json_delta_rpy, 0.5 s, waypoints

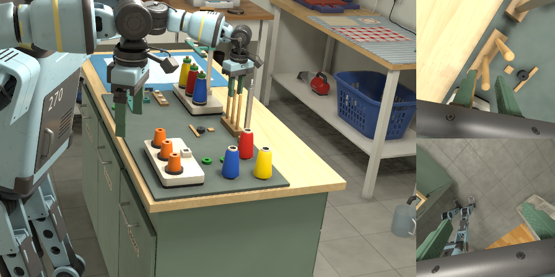R 400 -407 432, 0 0 -100, 0 -100 0, 110. L 518 550 160, 0 0 -100, -65 -76 0, 32. Base. Camera 714 -1513 936, -12 90 -42, 98 17 8

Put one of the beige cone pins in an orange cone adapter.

{"right": {"position": {"x": 0.0, "y": -0.2, "z": -0.3}}, "left": {"position": {"x": -0.1, "y": -0.3, "z": -10.7}, "rotation": {"roll": 0.0, "pitch": -0.2, "yaw": 0.0}, "grip": 0.00}, "base": {"forward": -0.2, "left": 0.1, "turn_left": 0.0}}
